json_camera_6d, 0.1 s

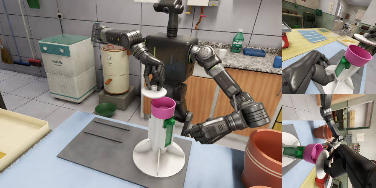R 54 -27 753, -6 98 -21, 100 5 -6, 10, tips 15 29 124, 15 62 125, 7 45 63, -10 43 56, -22 42 51. L 193 136 731, -50 27 82, 78 -27 57, 20, tips 15 -23 124, 15 -72 125, 6 -43 74, -10 -40 66, -22 -40 59. Camera 712, 2 -88 -48
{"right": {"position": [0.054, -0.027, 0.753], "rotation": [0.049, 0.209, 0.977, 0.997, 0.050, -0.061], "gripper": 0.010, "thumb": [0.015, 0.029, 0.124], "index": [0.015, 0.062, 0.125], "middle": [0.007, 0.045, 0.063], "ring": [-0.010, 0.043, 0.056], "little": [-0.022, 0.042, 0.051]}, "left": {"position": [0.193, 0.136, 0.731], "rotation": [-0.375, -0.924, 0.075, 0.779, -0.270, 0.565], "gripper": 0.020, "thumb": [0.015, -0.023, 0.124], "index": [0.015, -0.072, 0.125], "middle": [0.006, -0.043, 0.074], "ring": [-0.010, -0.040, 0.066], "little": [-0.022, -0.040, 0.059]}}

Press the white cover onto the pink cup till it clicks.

{"right": {"position": [0.084, -0.013, 0.757], "rotation": [0.014, 0.213, 0.977, 1.000, 0.019, -0.018], "gripper": 0.000, "thumb": [0.016, 0.038, 0.122], "index": [0.016, 0.053, 0.123], "middle": [0.007, 0.045, 0.063], "ring": [-0.010, 0.043, 0.056], "little": [-0.021, 0.041, 0.052]}, "left": {"position": [0.193, 0.136, 0.731], "rotation": [-0.375, -0.924, 0.076, 0.779, -0.270, 0.565], "gripper": 0.020, "thumb": [0.016, -0.023, 0.124], "index": [0.015, -0.072, 0.125], "middle": [0.006, -0.043, 0.074], "ring": [-0.010, -0.040, 0.066], "little": [-0.021, -0.039, 0.059]}}
